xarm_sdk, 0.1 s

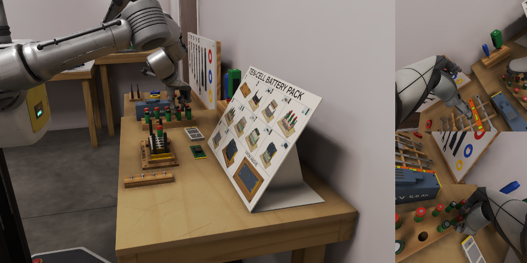R 587 174 69, 0 0 -100, 77 64 0, 14, tips 15 29 134, 16 72 135, 7 47 80, -11 44 71. L 560 368 326, 0 0 -100, -100 0 0, 104, tips 9 10 133, 25 -112 135, 6 -113 135, -11 -113 131. Base. Camera 419 -1038 448, 18 91 -36, 98 -21 -2
right.set_servo_cartesian([586.6, 174.5, 69.3, 180.0, -0.3, 130.0])
right.set_gripper_position(114)
right.move_thumb(15.0, 29.3, 134.5)
right.move_index(16.1, 71.8, 135.5)
right.move_middle(6.5, 47.1, 80.2)
right.move_ring(-11.1, 43.8, 70.8)
left.set_servo_cartesian([559.9, 368.2, 325.6, 179.8, -0.1, -90.0])
left.set_gripper_position(850)
left.move_thumb(8.8, 9.9, 133.1)
left.move_index(24.9, -112.5, 134.8)
left.move_middle(6.5, -112.6, 135.3)
left.move_ring(-11.4, -113.3, 131.3)
base.move(0.0, 0.0, 0.0)

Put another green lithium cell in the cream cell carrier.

right.set_servo_cartesian([586.4, 174.6, 69.3, 179.9, -0.2, 130.0])
right.set_gripper_position(88)
right.move_thumb(15.0, 33.3, 134.5)
right.move_index(16.1, 67.8, 135.5)
right.move_middle(6.4, 47.3, 80.5)
left.set_servo_cartesian([559.7, 368.2, 325.7, 179.9, -0.1, -90.0])
base.move(-0.2, 0.0, 0.0)
